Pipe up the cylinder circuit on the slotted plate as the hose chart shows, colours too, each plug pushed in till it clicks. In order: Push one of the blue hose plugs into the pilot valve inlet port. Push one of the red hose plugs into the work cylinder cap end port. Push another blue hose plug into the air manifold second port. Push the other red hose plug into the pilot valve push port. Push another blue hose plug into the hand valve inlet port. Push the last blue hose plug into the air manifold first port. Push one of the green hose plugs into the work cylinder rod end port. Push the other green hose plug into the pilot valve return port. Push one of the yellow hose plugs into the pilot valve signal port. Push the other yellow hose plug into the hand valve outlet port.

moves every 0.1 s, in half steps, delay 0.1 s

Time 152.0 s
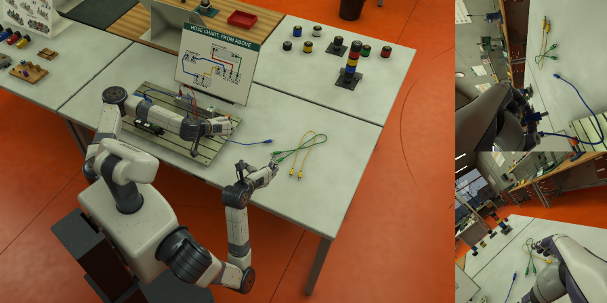C552 R518794466490538592599506509096t515488623i521606624m504606625r487607622l472604602e498847377 L482812525510558581401498514001t517465606i518443608m507455562r490457556l478458550e379773524

L392532525502476501500e418512490
L389516532504476500500e411500485
L391504539504476502500
L391496544504476502500t501484491i503516490
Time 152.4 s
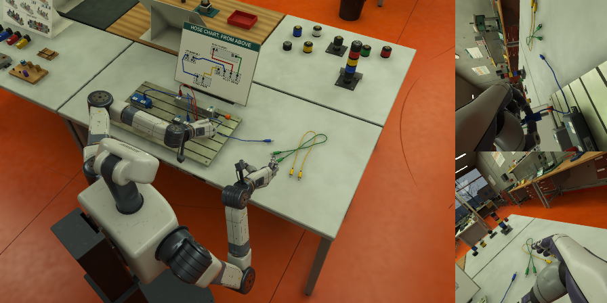C552 R517794466490538592599506509096t515488623i521606624m504606625r487607622l472604602e498847377 L460817531497556583400498498001t517465606i518443608m507455562r490457556l478458550e361774521

L394492547502476501500t501486492i503515491
L393492549502476501500t500490495i502510494
L394492552502476501500t500492496i501509495
L396492553502476501500
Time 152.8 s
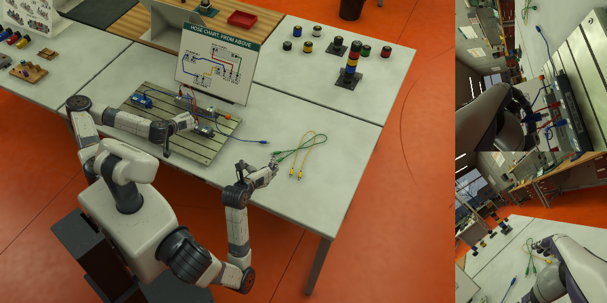C552 R517794466490538592599506509096t515488623i521606624m504606625r487607622l472604602e498847377 L438815541483555582402498482002t516466606i519443608m507455562r490457556l478458550e342773513

L396494553503476499500
L395496554504476500500
L395498556504474502500
L398500558504474502500
